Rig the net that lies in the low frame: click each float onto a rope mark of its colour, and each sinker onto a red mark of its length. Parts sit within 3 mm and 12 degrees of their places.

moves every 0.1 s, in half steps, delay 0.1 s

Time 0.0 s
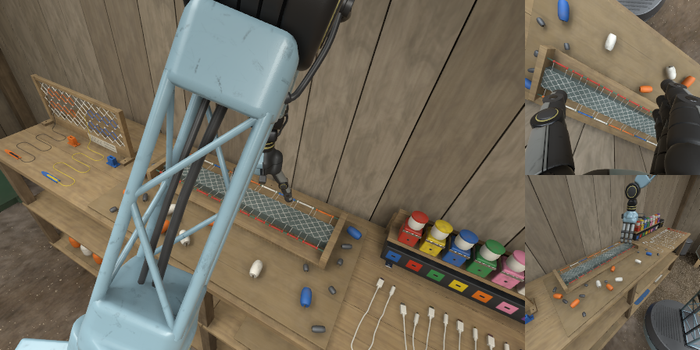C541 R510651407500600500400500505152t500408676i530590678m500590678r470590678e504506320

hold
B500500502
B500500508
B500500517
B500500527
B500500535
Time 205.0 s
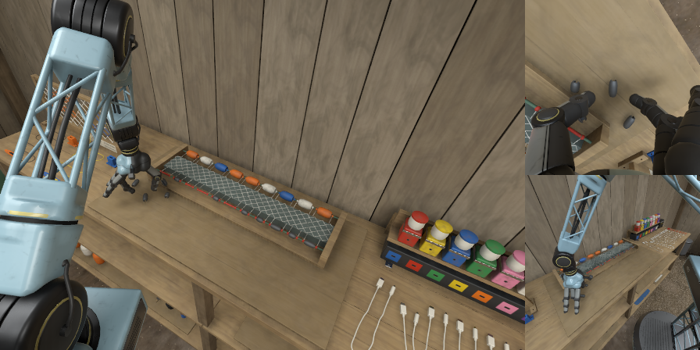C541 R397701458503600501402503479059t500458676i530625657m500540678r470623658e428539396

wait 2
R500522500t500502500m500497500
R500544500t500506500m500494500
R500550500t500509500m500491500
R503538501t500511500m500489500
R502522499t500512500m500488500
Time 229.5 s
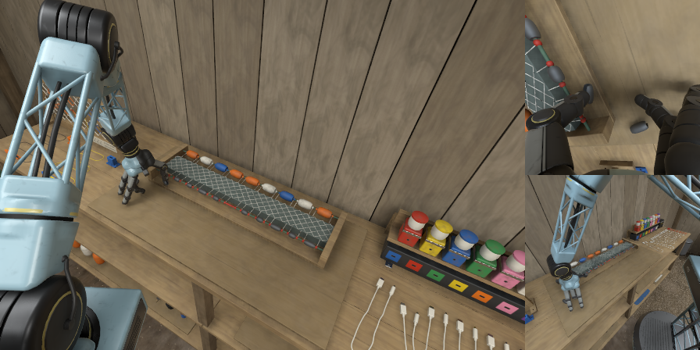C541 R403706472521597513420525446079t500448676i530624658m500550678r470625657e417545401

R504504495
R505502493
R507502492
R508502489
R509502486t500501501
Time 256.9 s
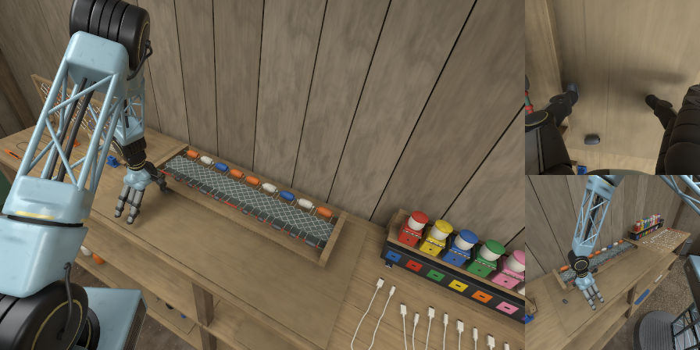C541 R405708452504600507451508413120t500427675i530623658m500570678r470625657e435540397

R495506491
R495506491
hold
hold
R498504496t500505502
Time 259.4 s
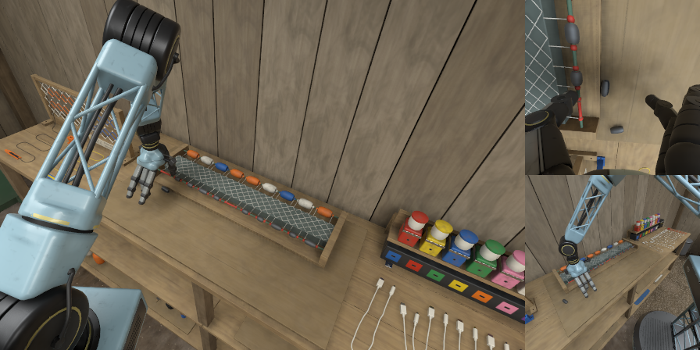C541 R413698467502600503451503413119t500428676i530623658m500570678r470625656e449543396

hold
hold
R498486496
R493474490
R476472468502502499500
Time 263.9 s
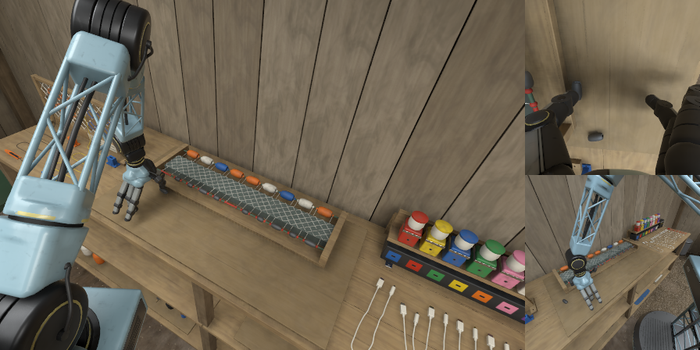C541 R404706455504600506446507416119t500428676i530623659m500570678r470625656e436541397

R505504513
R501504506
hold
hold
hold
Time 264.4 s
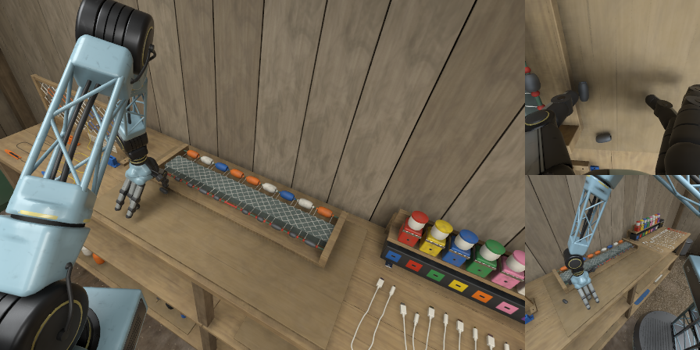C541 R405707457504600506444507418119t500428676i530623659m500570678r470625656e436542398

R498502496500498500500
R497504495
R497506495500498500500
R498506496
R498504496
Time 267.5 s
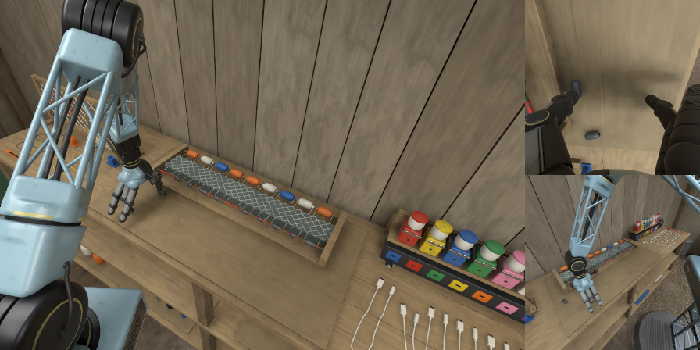C541 R401705452504600506445507417119t500428676i530623659m500570678r470625656e433538395

R503464505
R514466522498500501500
R528472539496500502500
R539484552
R538494554497500504500
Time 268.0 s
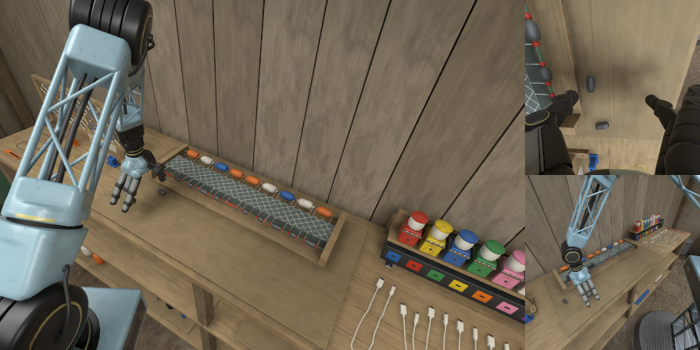C541 R406697458503600504445505417119t500428676i530623659m500570678r470625656e440537393

R530500547
R525500539498500501500
R517500523
R508500511
hold
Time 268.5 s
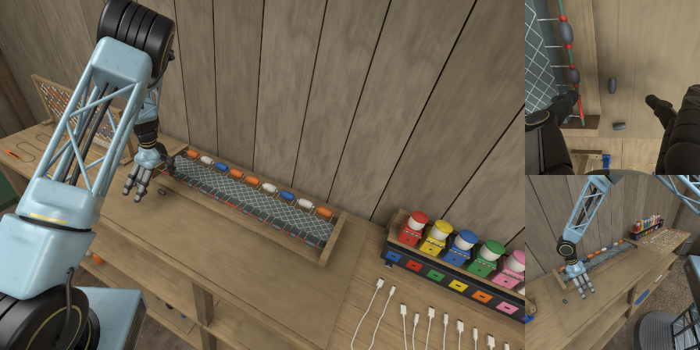C541 R411697467502600503445503417119t500428676i530623659m500570678r470625656e446542396

R500500500
hold
hold
R499484498t500502500i500502498m500499500
R498472496498498501500t500505500m500496500
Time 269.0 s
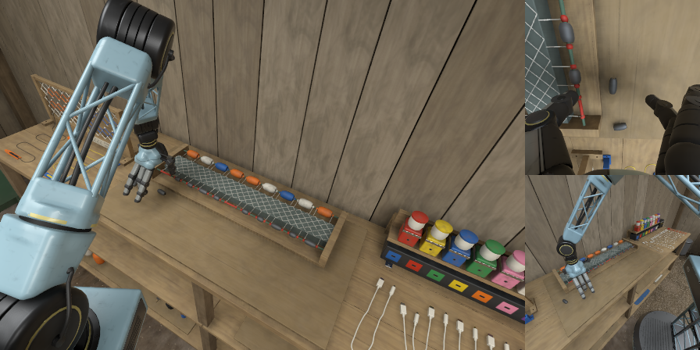C541 R411697467502600503445504417119t500428676i530623659m500570678r470625656e446542396

R492478489496494502500t500509500m500492500
R488494482496490505500t500511500m500490500
R490504485495492503500m500489500
R497504495t500506500m500488500
Rt500505500m500488500
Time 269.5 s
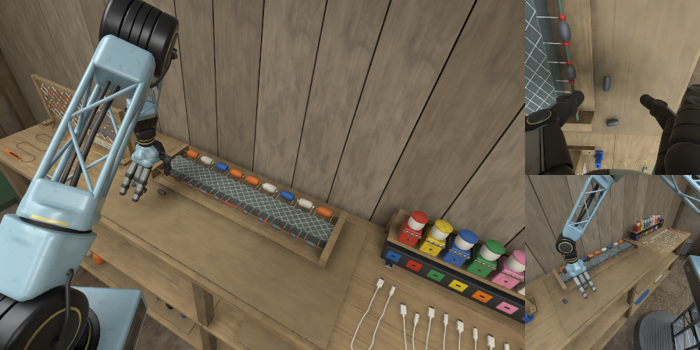C541 R410694464500600500449500414096t500438676i530622659m500558678r470625656e448540394

Rt500506500m500488500
Rt500507500m500489500
Rt500508500m500495500
Rt500508500m500495500
Rt500509500
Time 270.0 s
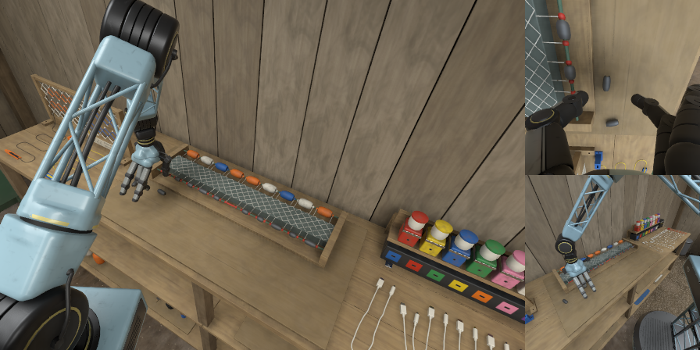C541 R410694464500600500449500414074t500447676i530622659m500544678r470625656e448541394

Rt500500499m500499500
Rt500503499i500502498m500493499r500498502
Rt500502500i500503497m500499500r500500501
Rt500505500
Rt500505500i500503497
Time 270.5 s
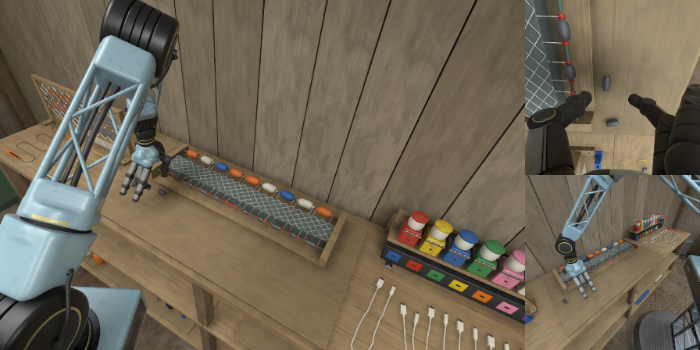C541 R410694464500600500449500414063t500453676i530622660m500539678r470625657e448541394

R498506496t500501500m500498500
R495516491t500504499i500501499m500492498r500498501
R494532485t500502500i500505496m500501500r500501499
R494548485r500503497
R497552490501500502500i500504496
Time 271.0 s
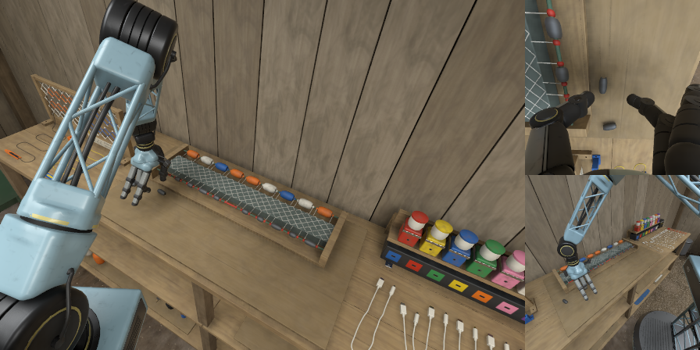C541 R409698462500600500449500414057t500457675i530622659m500537678r470621661e447542395

R500544496
R499528498
R499520498
R500518500
R500516500
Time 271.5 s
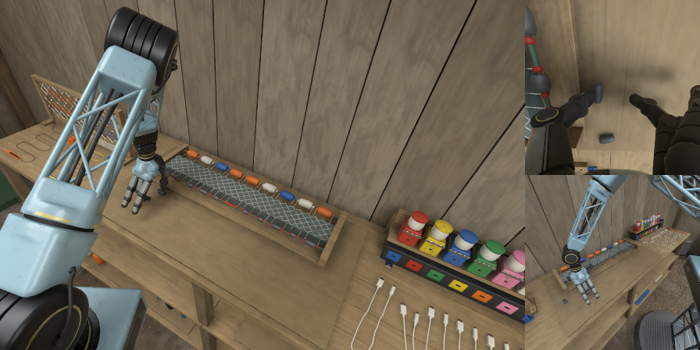C541 R408708461500600500449500414060t500457676i530625657m500540678r470622659e446548400

R499510498
R496506493
R494504489
R493500488t500501500
R493500488
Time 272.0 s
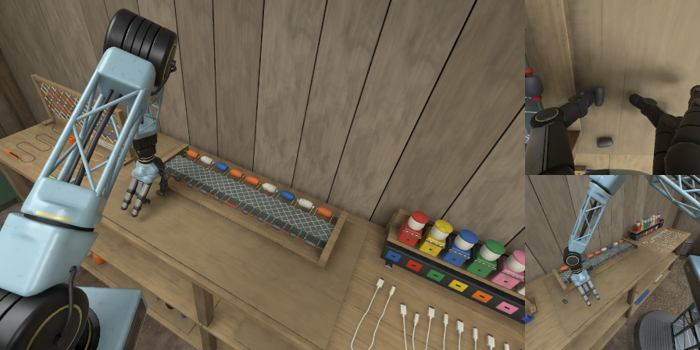C541 R407710459500600500449500414061t500457676i530625657m500540678r470622659e445548400

R494500489
R493500492
R493500490t500502501
R495490491
R499476494
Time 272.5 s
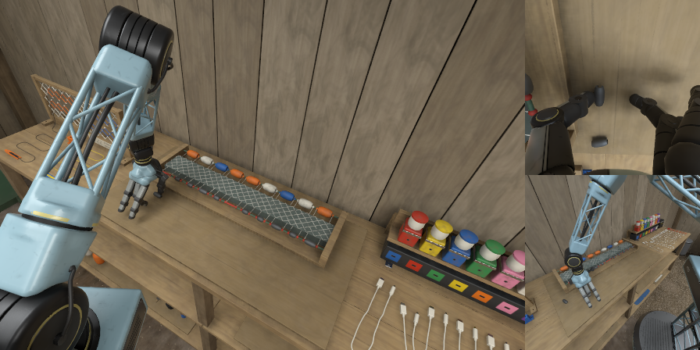C541 R406709457500600500449500414060t500457676i530625657m500540678r470622659e444546399

R502458499
R503444505t500499500
R509446516t500499499
R516466525
R515488528
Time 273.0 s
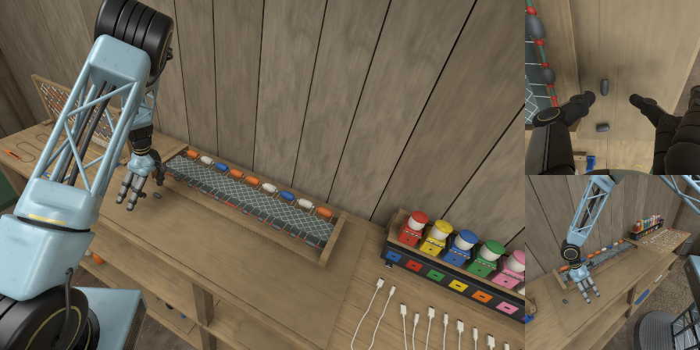C541 R407698459500600500449500414059t500458676i530625657m500540678r470622659e446541395

R511498517
R506500506
hold
hold
hold
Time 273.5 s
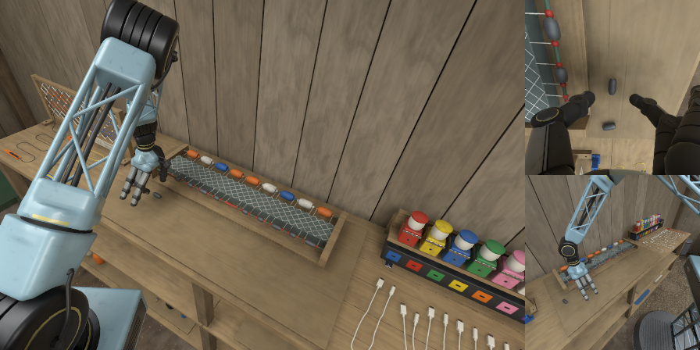C541 R409697462499600500449500414060t500457676i530625657m500540678r470622659e448542395

R498528501504502498500t500501500m500498500r500503498
R498556501505504497500t500505500m500495500
R498564501503504496500t500508500m500491500
R500550500504504498500t500511500m500489500
R502532499t500512500m500488500
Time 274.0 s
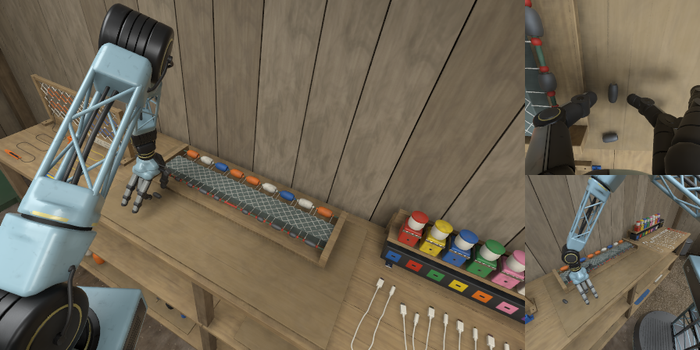C541 R409709462501600502447503415046t500464676i530625657m500532678r470624657e443547400

R499518498502500499500t500512500m500488500
R498506501t500512500m500488500
R501506502t500512500m500488500
Rt500502499i500499501m500497499r500500501
Rt500505499i500496504m500492498r500496504
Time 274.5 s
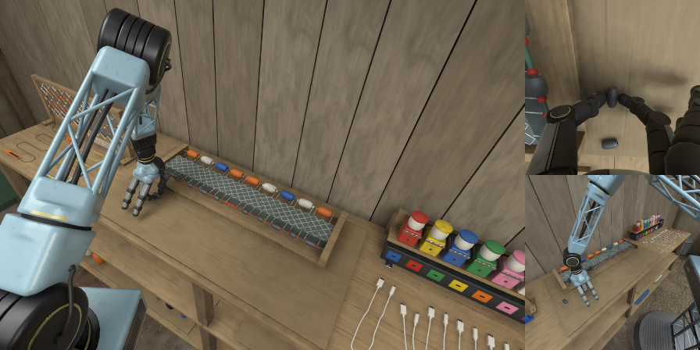C541 R408711462502600503447503415016t500479676i530625657m500519678r470625657e443548401

Rt500507497i500493506m500488495r500493506
Rt500509497i500493506m500486495r500491508
R502496499i500492506m500488496r500492507
R502488499i500492506r500492506
R500472500i500492506r500492505
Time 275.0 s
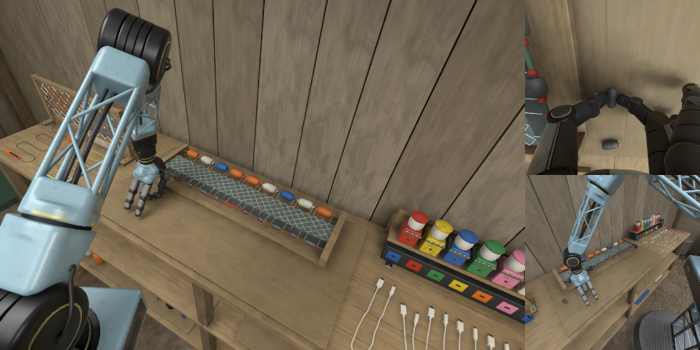C541 R409710462502600503447504415013t500480675i530615665m500516677r470614666e442548400

R500454504i500492505
R502428521i500492505m500488496r500499500
R508414544500498500500t500508497i500492505
R515432578i500492505
R519466601498496501500
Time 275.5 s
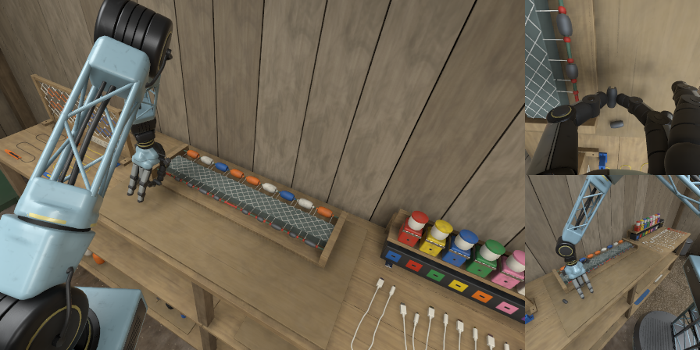C541 R410693471502600504448504415013t500480675i530603673m500516677r470602674e446542396

R516496592
R513508561500498500500
R505508527
R500508509
hold
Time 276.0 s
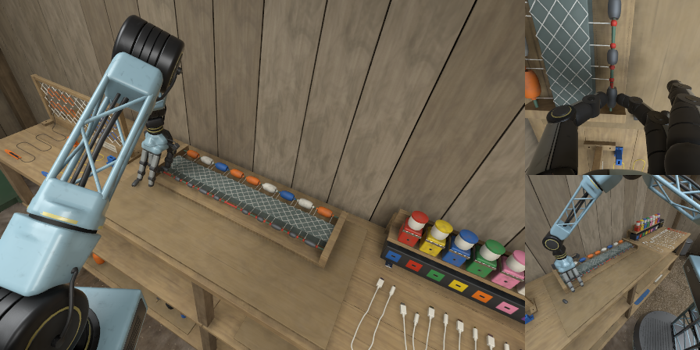C541 R413694485502600502449503414013t500480675i530599675m500516677r470602674e448551401

hold
hold
R501506502t500517493i500503498m500475488r500508495
R501514502t500529486m500459475r500509494
R501520502t500535481i500502499m500452467r500507495
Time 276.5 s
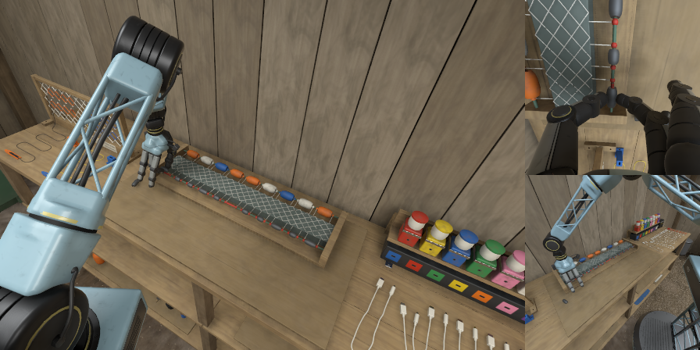C541 R413696485502600503449503414011t500481675i530601674m500515677r470606672e448552402

R500524500i500498500m500452467r500503498
R500526500i500497501
R500526500t500532483i500497501m500453469r500503498
R500524500t500531484i500496502m500454470
R500534500t500531484i500496502m500453469
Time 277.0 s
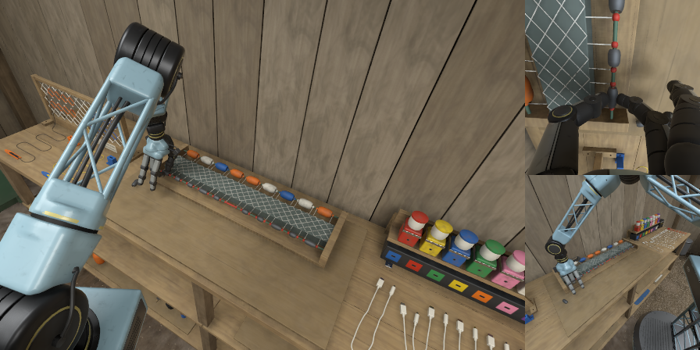C541 R413700486502600503449504414010t500482674i530598675m500516677r470606672e447555404

R500536500
R499532498t500532482m500450467
R499518498
R499502498
R499498498
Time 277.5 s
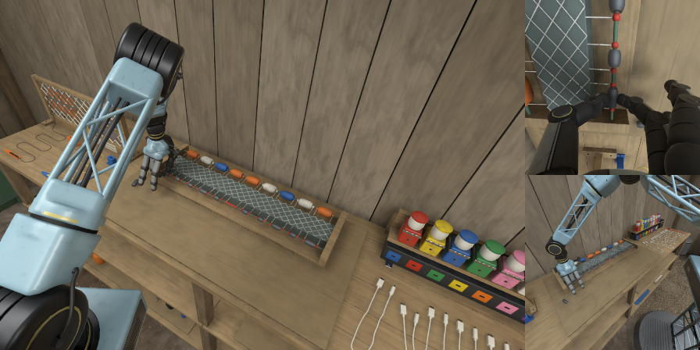C541 R413700486502600503449504414010t500483674i530595676m500516677r470606672e447555403

R499494498
hold
hold
hold
R500500500t500517493m500473487r500501499
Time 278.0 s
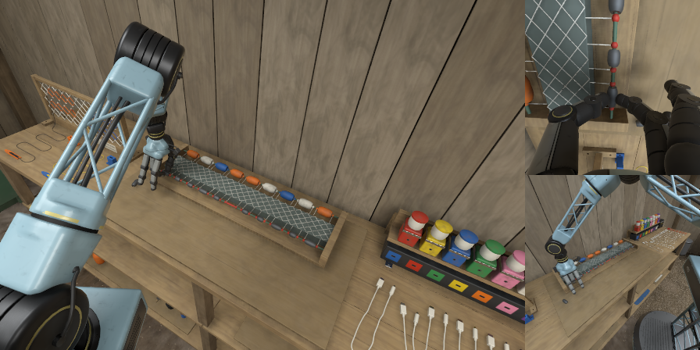C541 R413699485502600503449503414002t500487672i530595676m500511676r470606672e447554403

Rt500496501m500504501r500501500
R501506502t500493503r500501500
R501498502t500492503m500505501
R497484499500502500500m500504501
R494468497500508500500t500495501m500503500
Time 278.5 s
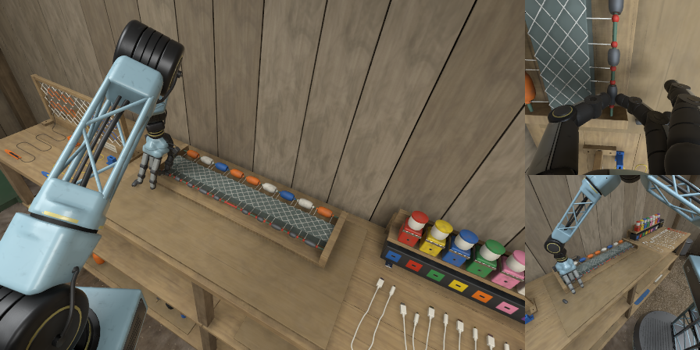C541 R412697485502600503449503414009t500483673i530595676m500515677r470605672e447553402

R477464494500528500500t500492501i500512494m500508501r500508494
R457470492500548500500t500488502i500517491m500511501r500507495
R442480490500562500500t500486502i500520487m500514501r500513490
R439488488500568500500t500485501i500517487m500513501r500512491
R439494488500570500500t500486501i500512490m500513501
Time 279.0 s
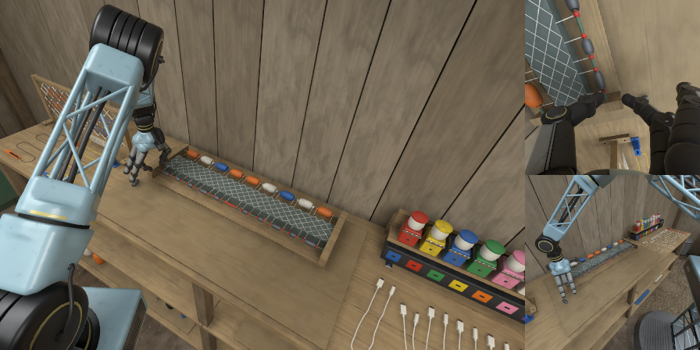C541 R402690483503600502418504444039t500468676i530615664m500530678r470611668e435546401

R439500488500572500500t500489500i500508493m500510500r500514488
R439506488500572500500i500504497r500511491
R439512488500570500500r500510491
R441522488498564501500i500502499r500505496
R450532491498556501500r500504496
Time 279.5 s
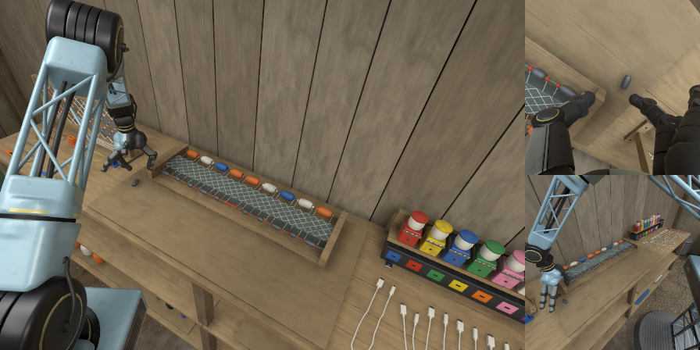C541 R387692480504600501400504498059t500458676i530624657m500540678r470622660e420545401

R468540495500538500500
R484540495500520500500r500502498
R494528497
R500512500
R502504499
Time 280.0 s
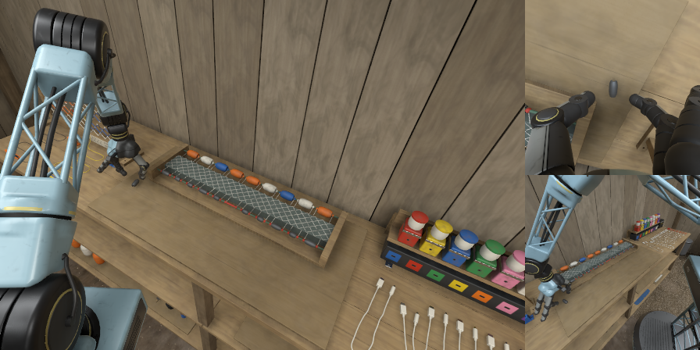C541 R381701479504600499403504523060t500457676i530625657m500540678r470625657e411550404

hold
hold
hold
R500522500500502500500t500502500m500499500
R501542502t500505500m500495500
R501550502t500508500m500492500
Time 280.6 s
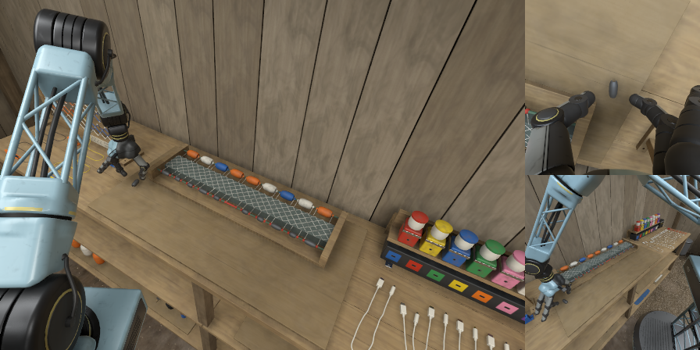C541 R381704479503600499403504523059t500458676i530625657m500540678r470625657e411553405

R499538503t500511500m500489500
R499524498t500512500m500488500
R500512500t500512500m500488500
R500506500t500512500m500488500
R502506499t500512500m500488500
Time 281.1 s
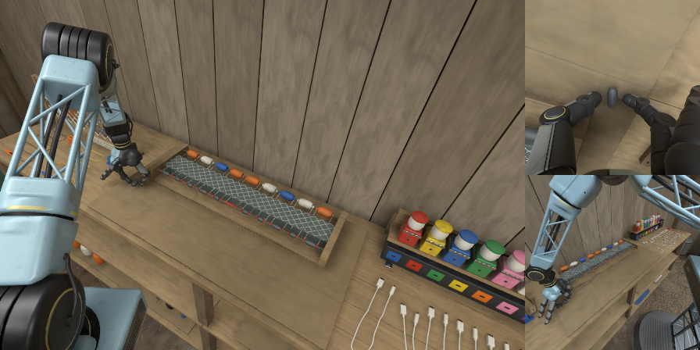C541 R381711479503600499403503523032t500471676i530625657m500526678r470625657e410556407

Rt500502499i500499501m500497499r500499501
Rt500505498i500497503m500492498r500495504
Rt500507497i500493506m500488496r500493506
R502502499t500509497i500491508m500487496r500493506
R502496499i500492506r500492506
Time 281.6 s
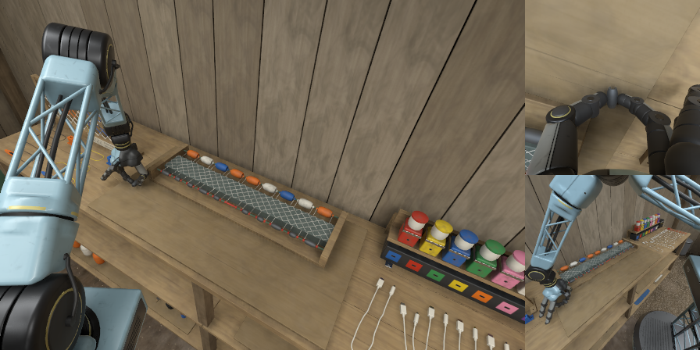C541 R381711479503600499403503523014t500479675i530621661m500517677r470620661e410557407

R502488499i500492506r500492506
R502472499i500493505r500492506
R505454497500498500500m500488496r500492505
R527430490500492500500r500492505
R552418483500482500500i500501499r500492505
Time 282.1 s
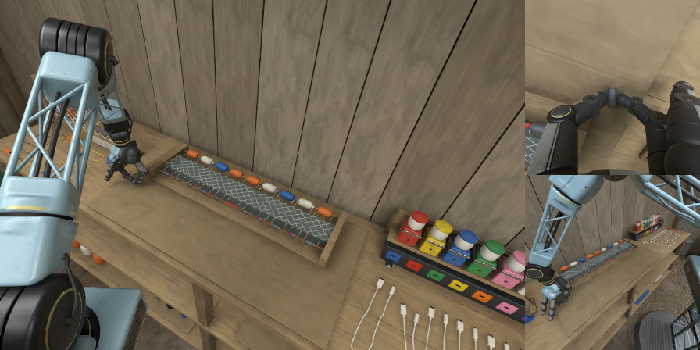C541 R382704479503600499402503522013t500480675i530607671m500516677r470608670e412550404

R583428473500472500500t500508497r500492504
R604452464500464500500e587448464
R613474461500462500500
R616486462500460500500r500496502
R615494460497460499500
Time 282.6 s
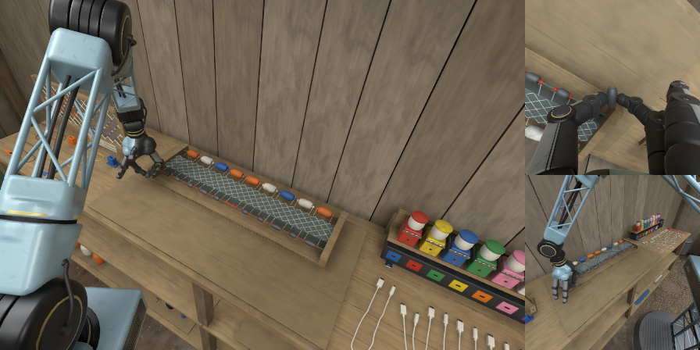C541 R403691472503600501400503497013t500480675i530603673m500516677r470599674e429538396

R615500460497460499500
R615500460499460498500
R615498460500460500500
R613498461500460500500
R615502460498462501500
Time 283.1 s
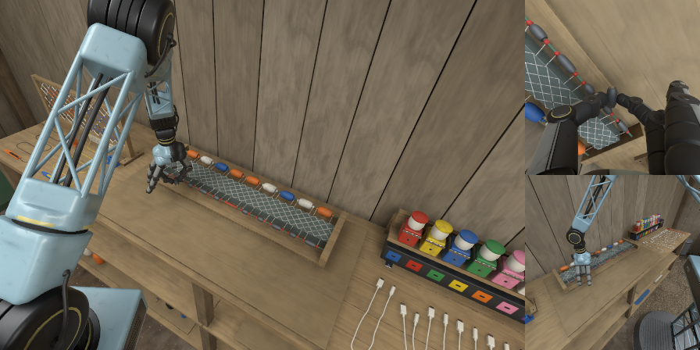C541 R433690462503600502408504461013t500480675i530603674m500516677r470596676e451533387

R615500460497462499500
R615500460499462498500
R613500461500460500500
R613502461500460500500
R610504463500462500500
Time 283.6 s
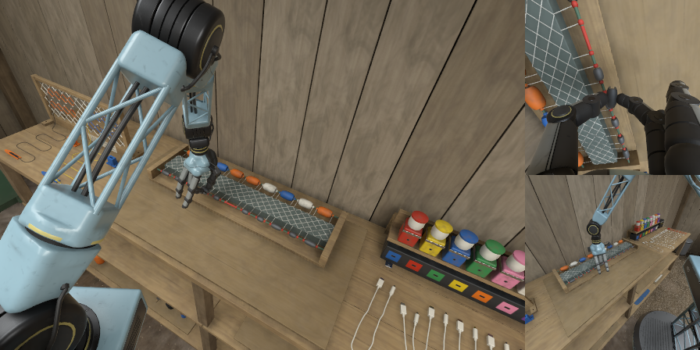C541 R466690451502600502431503428013t500480675i530603674m500516677r470595676e478533373

R599508465500466500500
R574512473500474500500
R546516484500484500500
R519514494
R506510499
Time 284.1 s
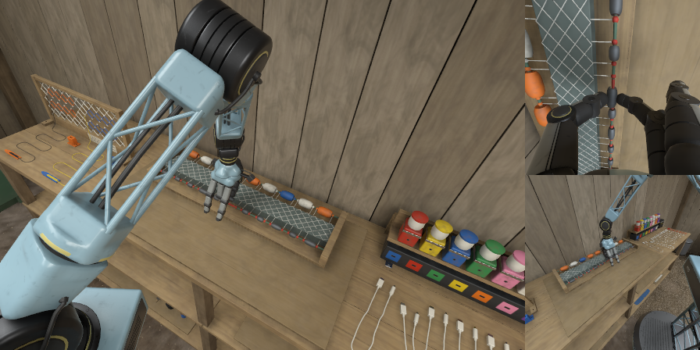C541 R485693444501600503449503414013t500480675i530603674m500516677r470595676e490536366

hold
hold
hold
R496506497502498499500t500517494i500508495m500475488r500504498
R495514496t500528486m500459475r500505497
